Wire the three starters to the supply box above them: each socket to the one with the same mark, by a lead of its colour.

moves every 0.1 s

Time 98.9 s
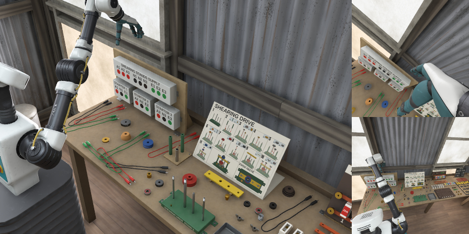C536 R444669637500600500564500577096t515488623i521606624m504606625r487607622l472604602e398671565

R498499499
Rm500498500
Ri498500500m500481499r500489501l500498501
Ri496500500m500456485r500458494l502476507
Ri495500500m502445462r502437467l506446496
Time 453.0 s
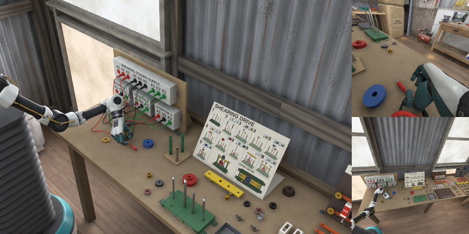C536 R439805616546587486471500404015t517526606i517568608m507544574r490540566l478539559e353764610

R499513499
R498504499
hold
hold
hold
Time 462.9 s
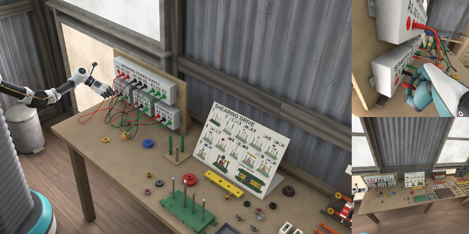C536 R405794713547585524572479434002t519532608i519553610m507545562r490542556l478542551e315762654

R500497501
R501497501500501500500
R501498502
R500498502
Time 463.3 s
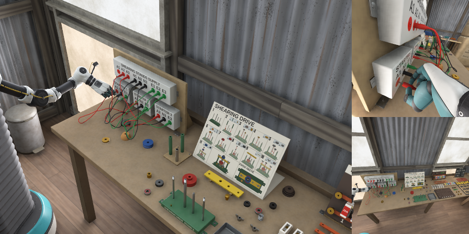C536 R406794714547585524572479433002t519532608i519553610m507545562r490542556l478542551e315760655

R500498502
R501497501
R501496502
R501496502
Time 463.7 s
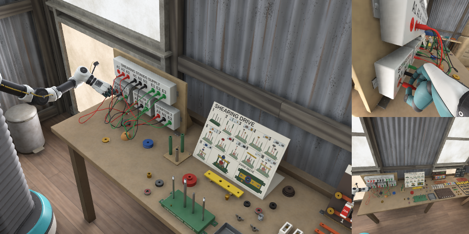C536 R406794715547585524572479434002t518532608i519553610m507545562r490542556l478542551e315759657

R500496501
hold
hold
hold
R499498501
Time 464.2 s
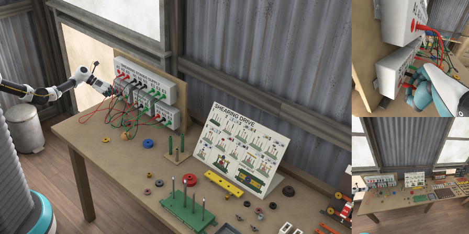C536 R407794715547585524572479434002t518532608i519553610m507545562r490542556l478542551e316759657

R500498502
R501497502
R501497502
R500497502
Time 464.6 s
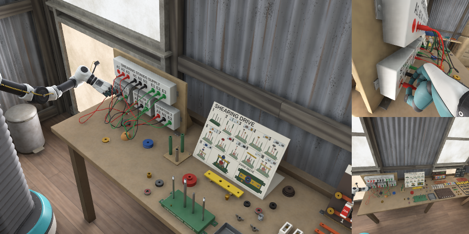C536 R407794716547585524572479433002t518532607i519553610m507545562r490542556l478542551e316758658

hold
R499498501
hold
hold
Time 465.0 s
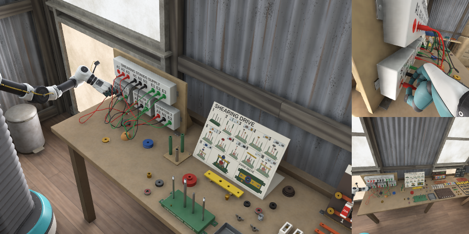C536 R407794716547585524572479433002t518532607i519553610m507545562r490542556l478542551e316758658

R499497500
R499497499t502507496i503488493r500501500
Rt501502499i501496498
Rt500499500i500501500r500499500
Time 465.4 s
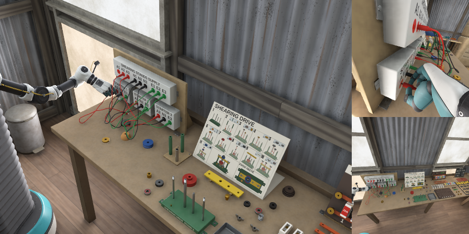C536 R407793716547585524572479434002t518532608i518554610m507545562r490543556l478542551e316758658

Rt500497500i500503500r500499500
Rt500494499i500504499
Rt499492499i499511497m500499505r500499504l500498503
R498498499t499496499i499509498m500499506
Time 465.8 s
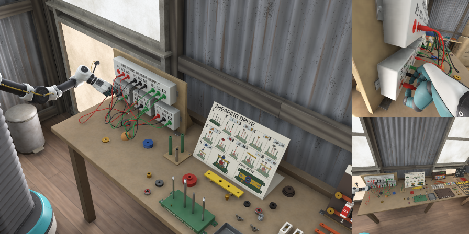C536 R407793716547585524572479434009t518528607i518558610m507545563r490542556l478542551e316758658

Rt499503500i499505499m499501507r500499507l501498506
Rt500505500m499500506l501499503
R498499500501501499500m500500505r500500504
R497500501502503497500i500499499m500499504l500500502
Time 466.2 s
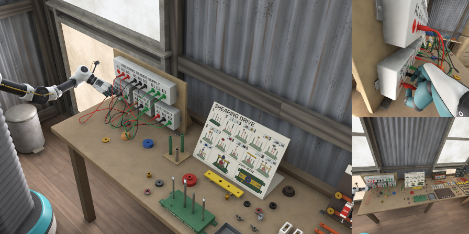C536 R407793716547585524572479433011t517529607i517565608m506544571r490540563l479540556e316758658

R497500502503504497500m500500502r500500502
R497499502503503497500
Rl500500502
hold
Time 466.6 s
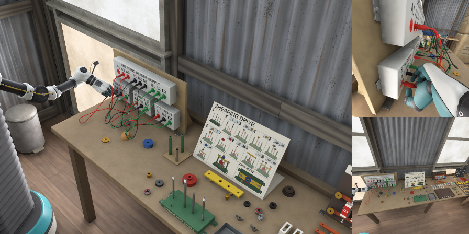C536 R407794717551582525568479430010t517530607i518564608m506544574r490540566l478539558e315758659

hold
Rt500505499i501495500
hold
R499498499t500504500i500495500
